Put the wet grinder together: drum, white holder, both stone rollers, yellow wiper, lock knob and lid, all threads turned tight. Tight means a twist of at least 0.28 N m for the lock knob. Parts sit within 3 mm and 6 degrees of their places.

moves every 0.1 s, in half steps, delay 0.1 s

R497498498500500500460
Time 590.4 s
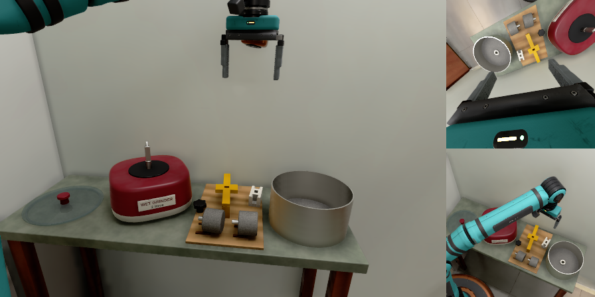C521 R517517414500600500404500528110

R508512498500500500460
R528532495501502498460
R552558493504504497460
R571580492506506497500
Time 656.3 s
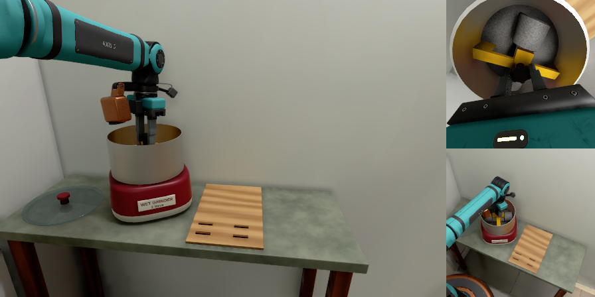C521 R445566435494599491582500442035

R501498498500502500490
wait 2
R500498500500548500500
R500498500500594500500
R499498502500628500500
R499498502500634500500
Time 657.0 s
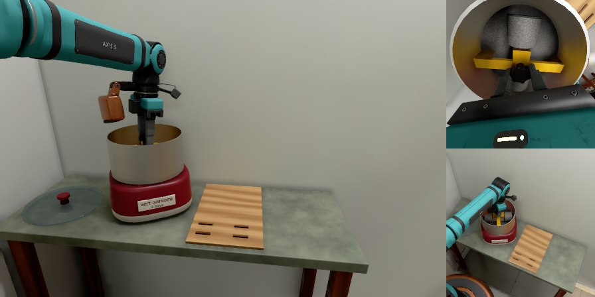C521 R445566435491599494558500419035

R500498500500636500500
R502498501500636500500
R502498501500634500500
R502498501500632500500
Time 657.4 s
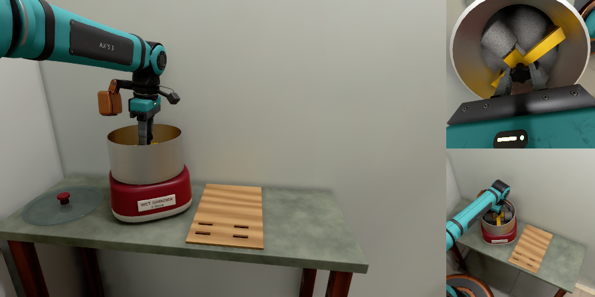C521 R445566436490599502479500402035

R503498499500630500500
R503498499500630500500
R503498499500626500500
R504498497500624500500
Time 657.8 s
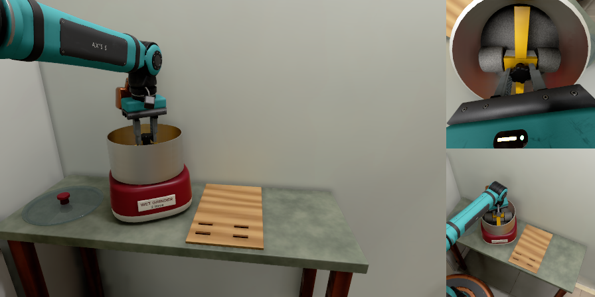C521 R445566436495599509415500447035

R504498497500622500500
R502498497500622500500
R502498497500622500500
R502498497500622500500
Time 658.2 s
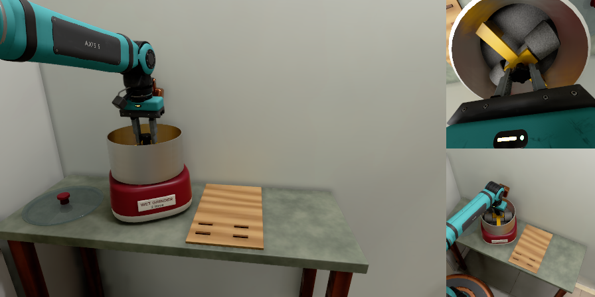C521 R446566436502599510402500520035

R502498497500622500500
R500498496500624500500
R500498496500626500500
R500496496500628500500
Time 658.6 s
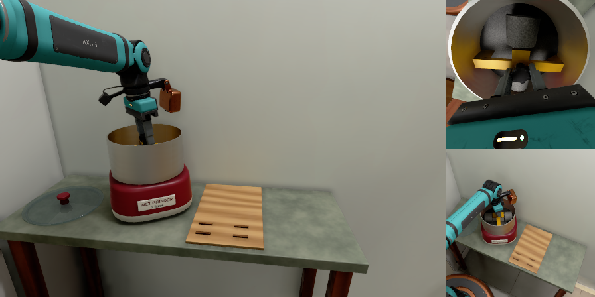C521 R446566436509599506443500582035

R500496496500628500500
R500496496500630500500
R498496495500632500500
R497496496500634500500
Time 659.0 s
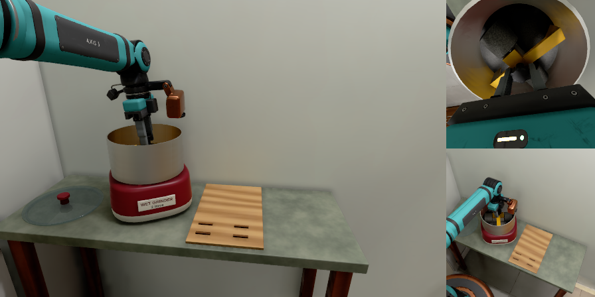C521 R446566436510599498520500598035

R497496496500634500500
R497496496500634500500
R497496498500630500500
R498496499500614500500
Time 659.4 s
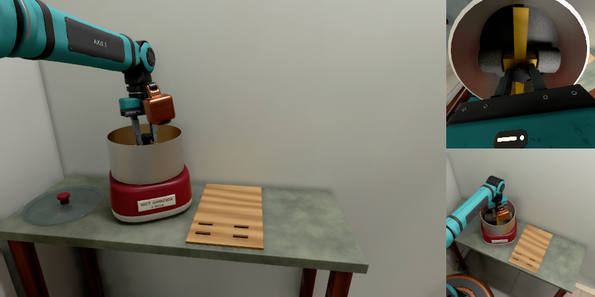C521 R446566435505599491586500552035

R498496499500590500500
R498496499500556500500
R500496500500528500511
hold
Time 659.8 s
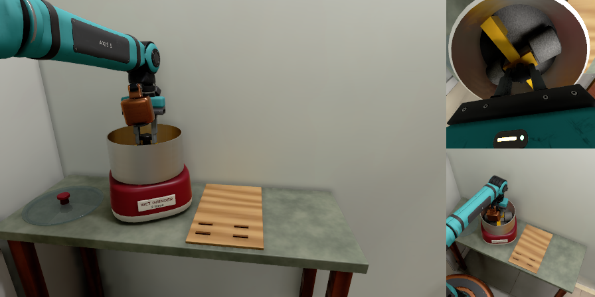C521 R446566435500599489600500505035

hold
hold
R499498497500492500500
R499498497500452500500
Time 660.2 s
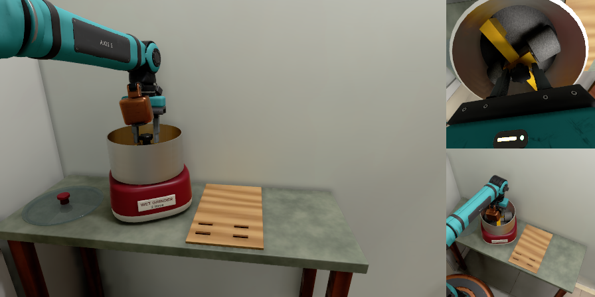C521 R446566435500599489600500501046

R501498498500406500500
R501498498502374501500
R503498499503364499500
R501498498503364499500
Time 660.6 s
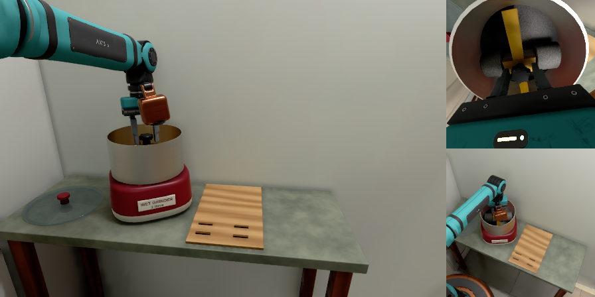C521 R446566435505599491584501555046

R502498501501366498500
R502498501501368498500
R500498500500370500500
R498498499500370500500
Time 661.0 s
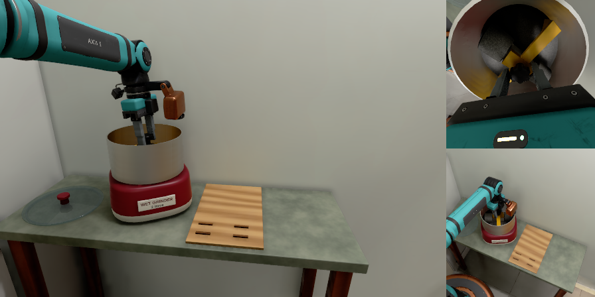C521 R446566436510599498516500599046

R497496501500372500500
R499498502501372498500
R499498502502374501500
R498498499502376501500
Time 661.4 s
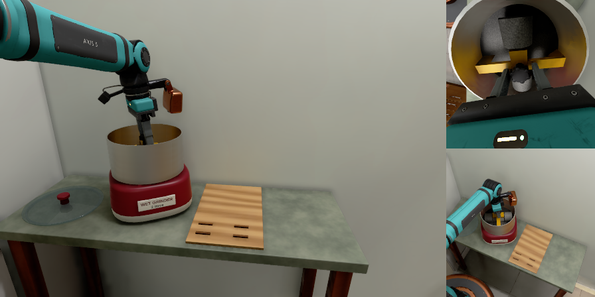C521 R446566436509599506441501580046

R498498499502378501500
R499498497502378501500
R498498499500378500500
R498498499500378500500
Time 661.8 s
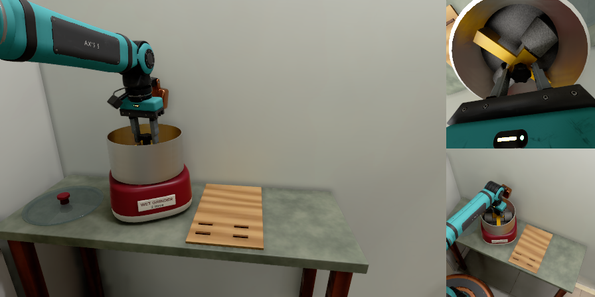C521 R446566436502599510401500517046

R497498498500376500500
R497498496502374501500
R497496496502372501500
R497496496500372500500
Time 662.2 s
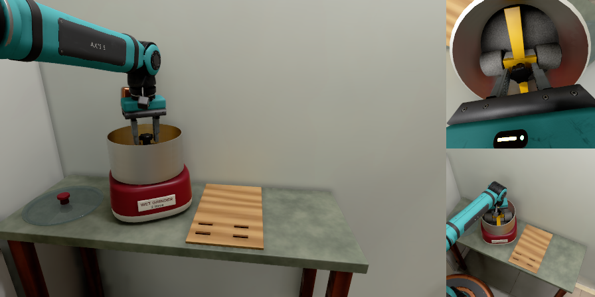C521 R445566436494599509417500444046

R497498496500372500500
R499498497500370500500
R500498496500368500500
R500498496498366499500
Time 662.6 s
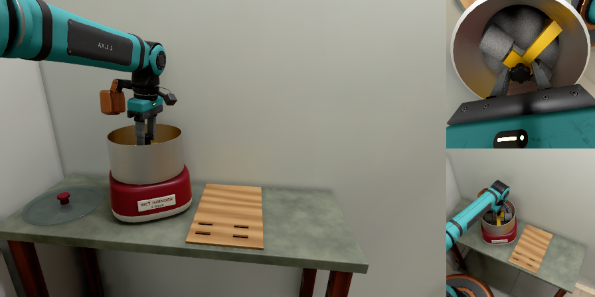C521 R445566436490599503473501404046

R500498496498370499500
R499498497497406501500
R501498498499450502482
R499498497500482500500
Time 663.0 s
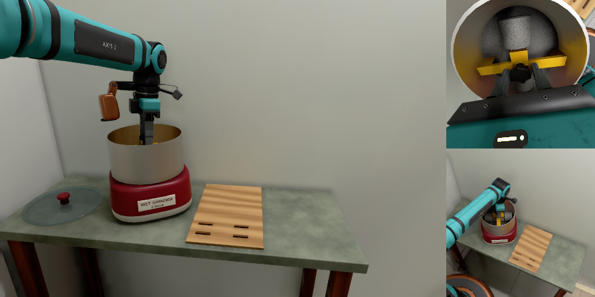C521 R445566436491599495551500414046

hold
hold
R499498497500502500500
hold
R499498497500502500490
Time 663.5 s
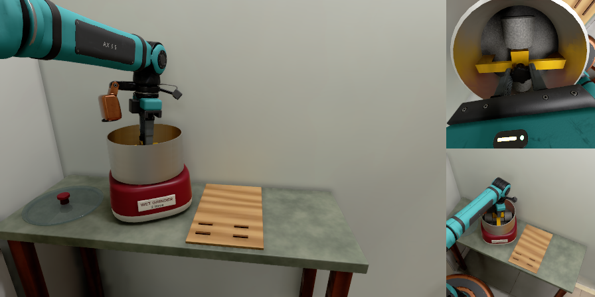C521 R445566436491599494554500416035

hold
R499498497500500500500
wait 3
R498498499500542500500
R498498499500586500500
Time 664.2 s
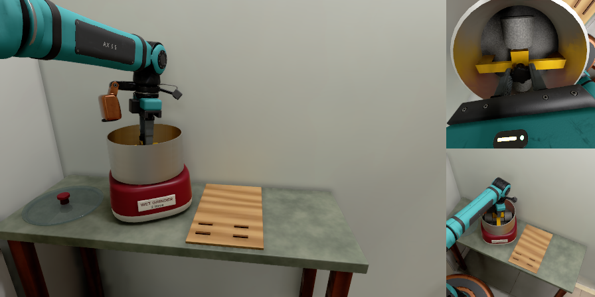C521 R445566436491599494554500416035

R498498499500616500500
R500498500500624500500
R500498500500626500500
R500498500500626500500
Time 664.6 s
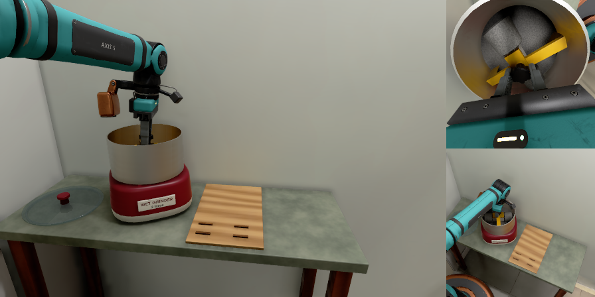C521 R445566436489599500497500400035

R500498500500624500500
R500498500500624500500
R502498501500624500500
R502498501500624500500
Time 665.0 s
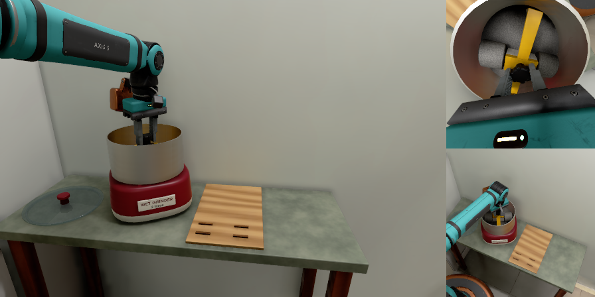C521 R445566436493599508428500431035

R502498501500624500500
R503498499500626500500
R503498499500626500500
R503498499500626500500
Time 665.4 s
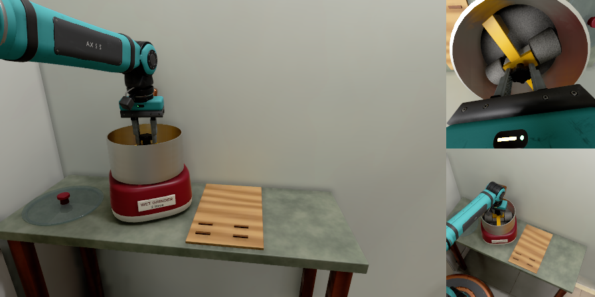C521 R446566436500599511400500501035

R503496499500624500500
R503496499500624500500
R502496497500624500500
R502496497500626500500
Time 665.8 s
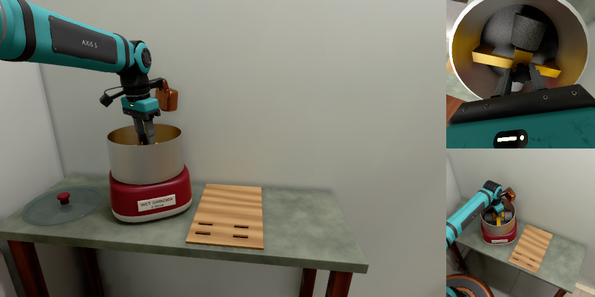C521 R446566436507599507429500571035

R502496497500626500500
R502496497500624500500
R502496497500624500500
R502496497500624500500
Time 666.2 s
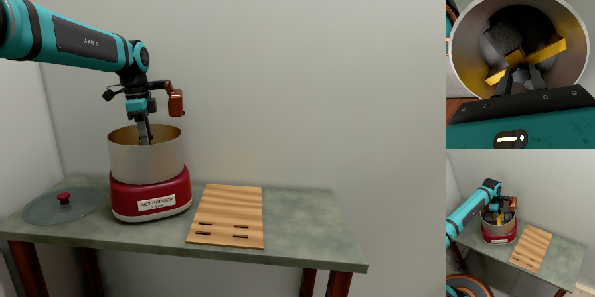C521 R446566436511599500499500600035

R500496496500626500500
R500496496500626500500
R500496496500626500500
R499496497500622500500
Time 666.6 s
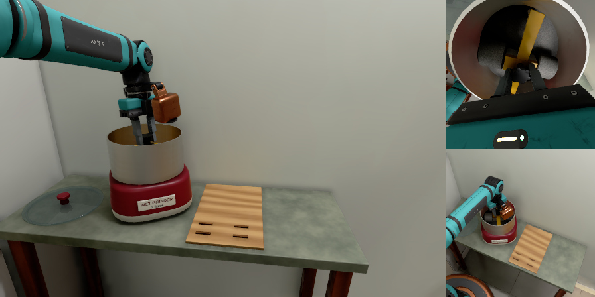C521 R446566435508599493569500572035

R499496497500606500500
R499496497500586500500
R499496497500556500500
R499496497500528500511
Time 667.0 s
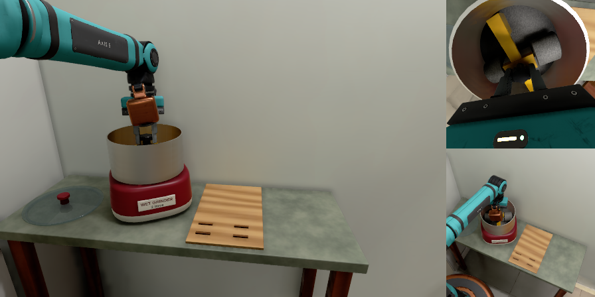C521 R446566435501599489599500513035

hold
hold
hold
R501498498500492500500
